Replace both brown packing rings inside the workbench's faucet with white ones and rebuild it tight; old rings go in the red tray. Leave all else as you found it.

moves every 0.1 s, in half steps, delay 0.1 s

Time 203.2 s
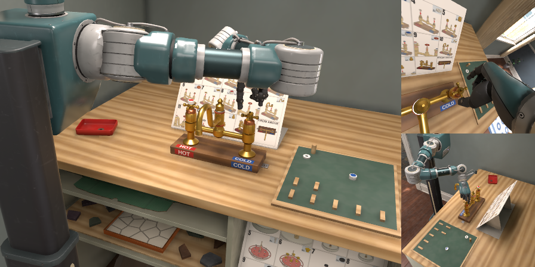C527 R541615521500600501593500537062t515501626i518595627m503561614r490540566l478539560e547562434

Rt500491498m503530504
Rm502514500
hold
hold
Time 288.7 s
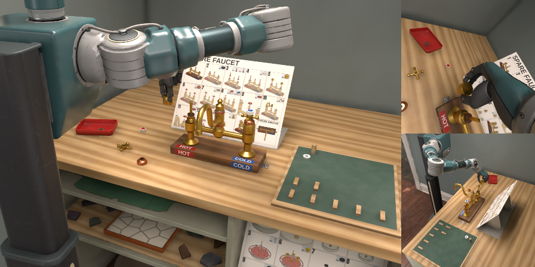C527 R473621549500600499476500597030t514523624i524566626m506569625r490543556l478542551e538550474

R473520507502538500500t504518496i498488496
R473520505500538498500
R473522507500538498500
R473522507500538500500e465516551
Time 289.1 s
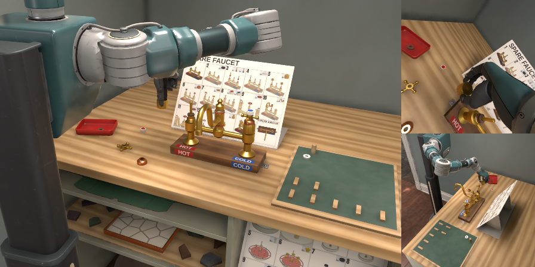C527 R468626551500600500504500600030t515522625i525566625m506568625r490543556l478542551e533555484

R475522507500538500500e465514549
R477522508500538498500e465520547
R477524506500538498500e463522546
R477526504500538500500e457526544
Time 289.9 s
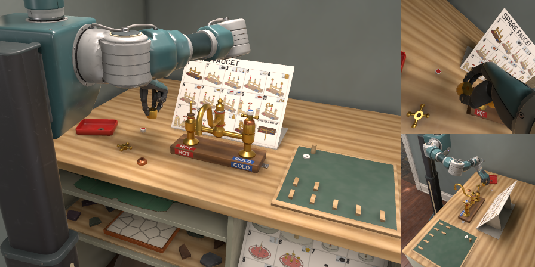C527 R460636554499600500555501584030t516522625i525566625m506568625r490543556l478542551e518563500

R481528504500536498500t501518496
R483530504500536500500
R486530503500538500500
R490530501500538498500
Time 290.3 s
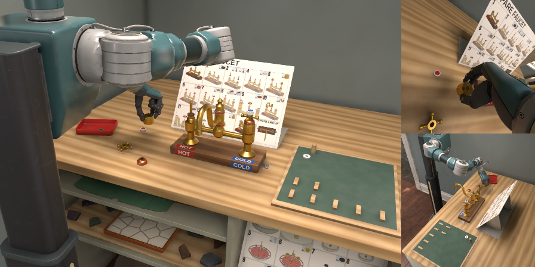C527 R456643556500600500575501566030t515522625i525566625m506568625r490543556l478542551e509570506

R490530501500536498500
R492528499500532500500e471524511
R494524499502528500500
R498530500
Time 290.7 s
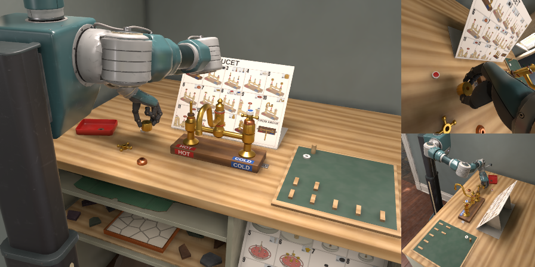C527 R455650556500600500591500541030t515522625i525566625m506568625r490543556l478542551e500577510

R498538500500504500500
R498540498
R498536498
R498526498
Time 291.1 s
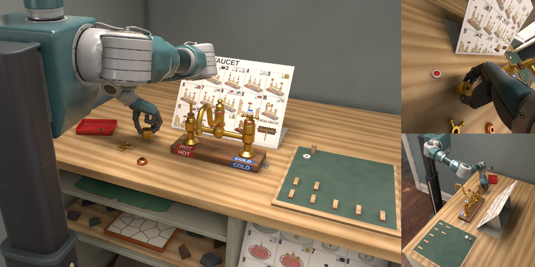C527 R455658556500600500593501537030t515522625i525566625m506568625r490543556l478542551e498583509

R496516498
hold
Rm501495499
hold
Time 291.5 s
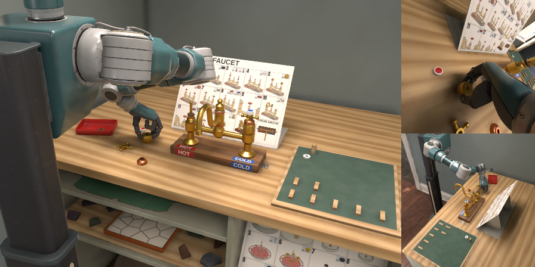C527 R455661556500600500593500537030t515522624i525566625m506568625r490543556l478542551e498584509

R498500500
R498502500t502514497i498491498m500496499
Rt501505499i499497499m500499499
Rt500499500i500501500m500501500
Rt500499500i500501500m500501500
Rt500498500i500502500m500502500
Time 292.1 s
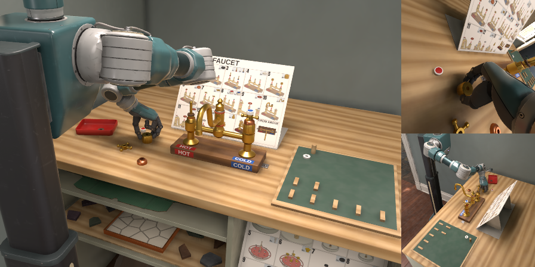C527 R455662556500600500593500537033t514521625i525567625m506570625r490543556l478542551e498584509

Rt500498500i500502500m500503500
Rt501495500i500507500m500506500r500499501l500499501
Ri500508500m500506500r500499502
R498498498t501498500i499506500r500498506l501498505
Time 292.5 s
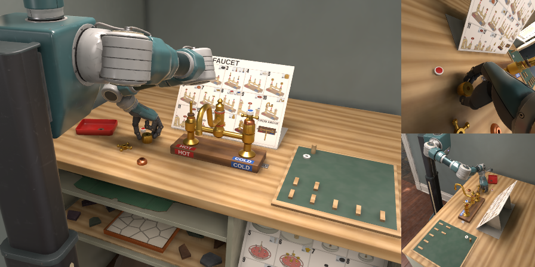C527 R455662556500600500593500537039t514518625i525571625m506573625r490543556l478542551e498584509

Rr500499504l501499504
R498496498t500501500l501499506
R498486500r500498503
R498470500r500498503l500499504e504480504
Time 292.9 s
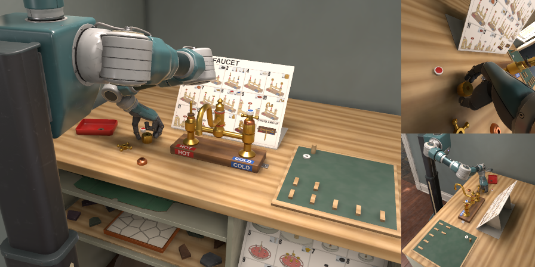C527 R455661556500600500593500537045t515516625i524576625m506577625r490541561l479540557e498584509

R498454498r500499503l500500502e505470507
R498440496r500500502
R506426497
R517418494r500501501
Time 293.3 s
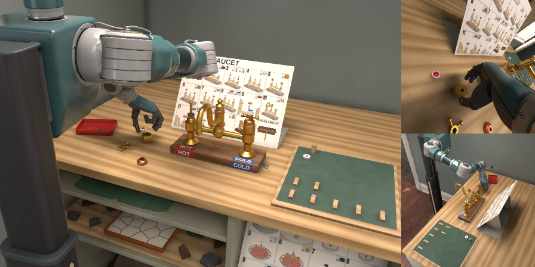C527 R455651556500600500593500537045t515517625i524576625m506577625r490539565l478539560e501577510

R532414487r500501501e539446488
R544414481e544422484
R557418476e551424473
R565426473
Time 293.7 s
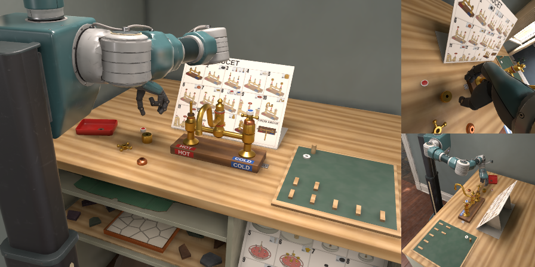C527 R463632553499600501593500537045t515517625i524576625m506577625r490540566l478539560e511562506

R574434470
R578438468e556430444
R580446468498502498500
R580456466
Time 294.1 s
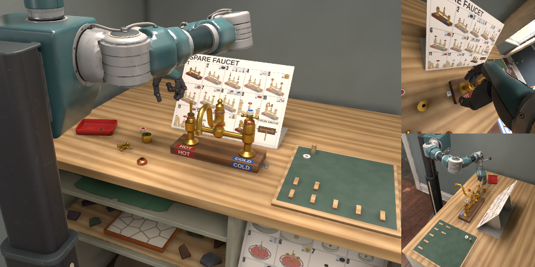C527 R479618547499600501593500537045t515517625i524576625m506577625r490540566l478539560e525550493

R574484468
R561510474500500500500
R534532485
R509542495e504516496
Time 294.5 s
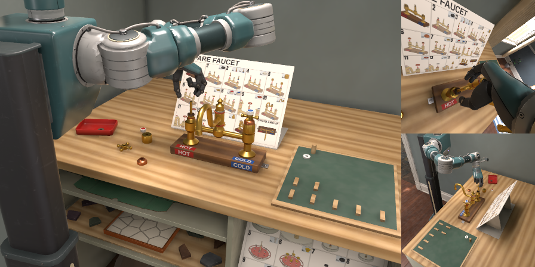C527 R494617541499600500593501536045t515517625i524576625m506577625r490540566l478539560e534551482

R496546500
R494546499
R498544498
R498536498
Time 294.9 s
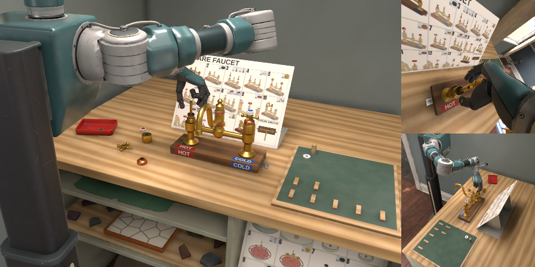C527 R494626541500600500593500537045t515517625i524576625m506577625r490540566l478539560e533554483

R498524498
R496514498
hold
hold
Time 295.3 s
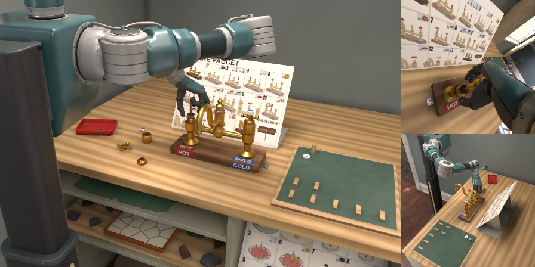C527 R495632541500600500593500536045t515517625i524576625m506577625r490540566l478539560e533558484

hold
Rt500505500i500495500m500495500
hold
Rt500505500i500495500m500495500
Rt500505500i500495500m500495500
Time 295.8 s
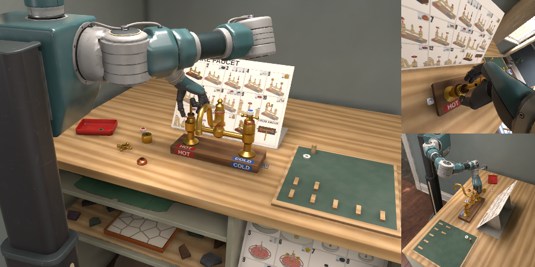C527 R495632541500600500593500537038t515520625i524573625m506573625r490540566l478539560e533558484

Rt500504500i500495500m500495500
Rt500505500i500495500m500495500
Rt500505500i500495500m500495500
Rt500505500i500495500m500495500
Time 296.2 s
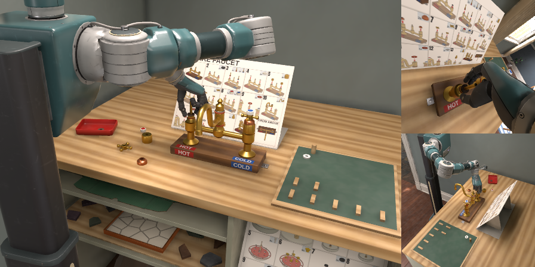C527 R495632541500600500593500536026t515526625i524566626m506567625r490540566l478539560e533558484

Rt500505500i500495500m500495500
Rt500505500i500494500m500495500
Rt500500499i500499500m500495500
Rt500505498i499498499m500499499
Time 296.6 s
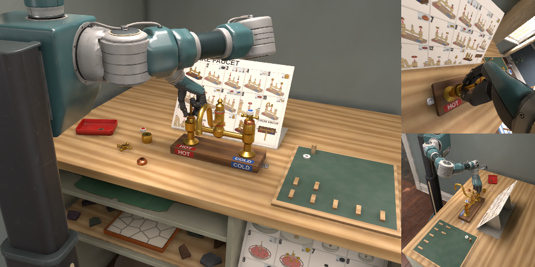C527 R495632541500600500593500536018t515529625i524562626m506562626r490540566l478539560e533558484

Rt500509498i499497499m500498499r500500497l501500498
Rm500499499
Rt501507499r500500497l501500497
Rm500497498r500500497
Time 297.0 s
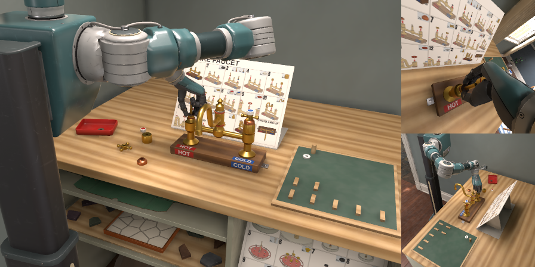C527 R495632541500600500593500536017t515530625i524562626m507562626r490540563l479539558e533558484

Rl500500498
hold
Rr500501498l500501498
R498498500
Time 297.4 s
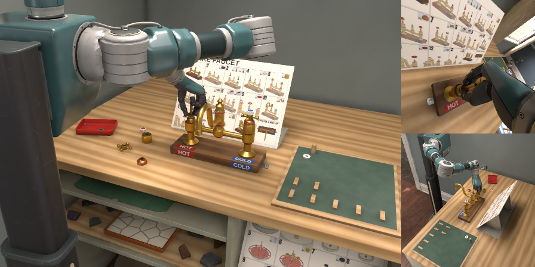C527 R495632541500600500593500537017t515530625i524562626m507562625r490540561l479540555e533558484

R498494500
R498488498
R498480498
R498470498
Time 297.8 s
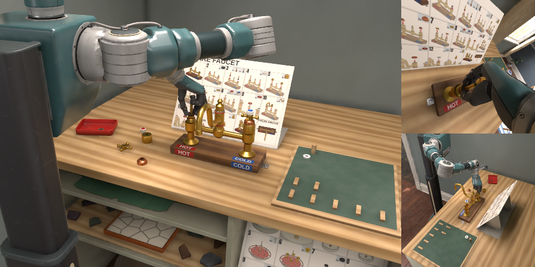C527 R495631541500600500593500537017t515530625i524562626m507562625r490541559l479541554e533557484

R496460500e505476492
R496452500e505470490
R496446498e503470490
R479450506500496500500e496476504
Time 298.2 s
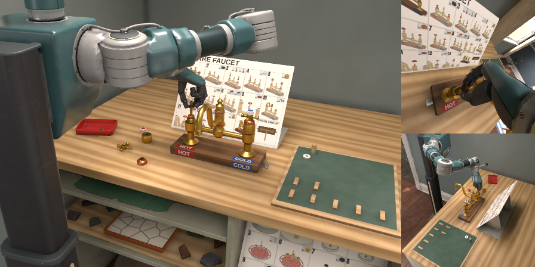C527 R494621541500600500593500537017t515530625i524562626m507562625r490541559l479541554e533551482

R450466519500486500500
R420488532500480500500
R404506536500476500500
R400518538500476500500e441508568
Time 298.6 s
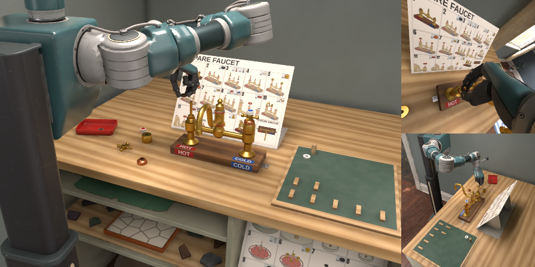C527 R483616546500600500589500546017t516530625i524562626m507562625r490541559l479541554e526550492

R400524536500476500500e439508564
R402528536500476500500e433514561
R402530536500476500500e434520555
R402530536502474500500e430522551
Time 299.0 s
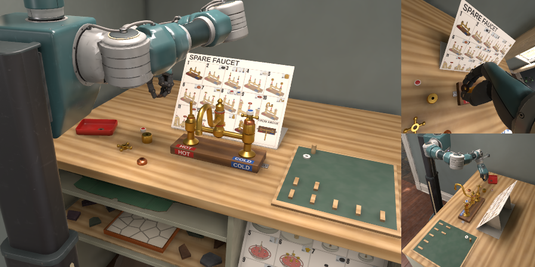C527 R462621554500600499579501561017t516530625i524562626m507562625r490541559l479541554e511552505

R402532536502474500500e431524545
R404534536502476500500e429526541
R404536534502476502500i500496498m499498500r499501499l500500499e428528537
R404536536502476502500e426524532
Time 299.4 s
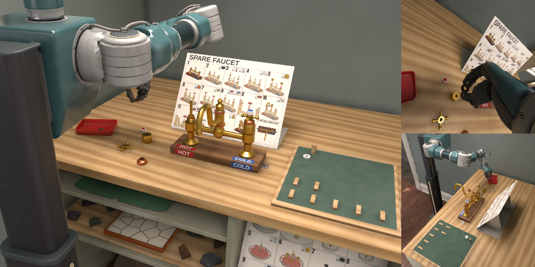C527 R441629562500600500566500575017t515530625i524562626m507562625r490541559l479541554e496558514

R404540534500476500500
R404540536500474500500
R406540534502474500500
R408544535502476500500e431556509
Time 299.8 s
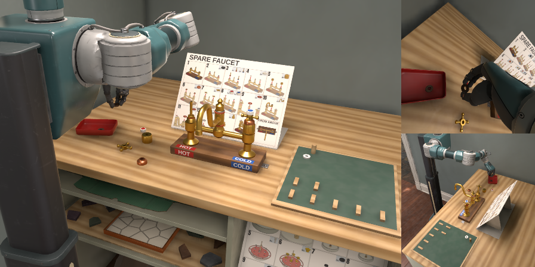C527 R421637570500600499551501586017t515530625i524562625m506562626r490542559l478541553e479564519

R408548535502476502500e434584499
R416552531502476502500e439594490
R431558525502478500500e446588482
R454556515502484500500e458574481
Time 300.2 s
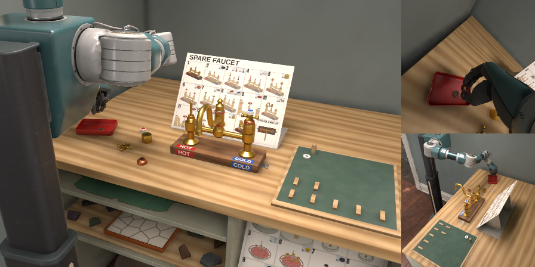C527 R402648577500600499535501594017t515530625i524562625m506562626r490542559l478541553e465582518

R481552506e478562480
R498544502e492552479
R502540498e494548479
R500530498e492538483
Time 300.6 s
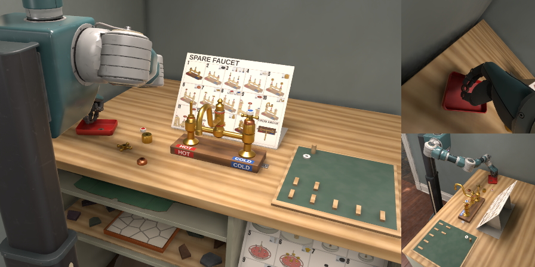C527 R398658579500600499531501595016t516530625i524561625m506562626r490542559l478541553e462591515

R500520498e495528485
R500512498502500500500
hold
Rt500506499m501497499
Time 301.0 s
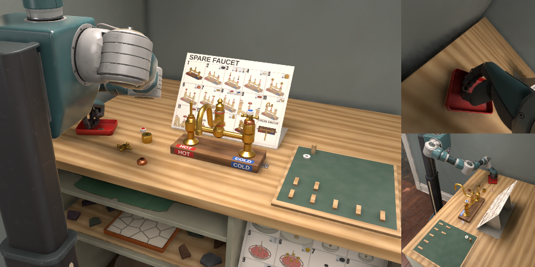C527 R398663579500600500531500595016t516530625i524561625m506562626r490542559l478541553e460597512

hold
hold
Rt500503499i500499500m500498499
Rt500499500i500501500m499501500
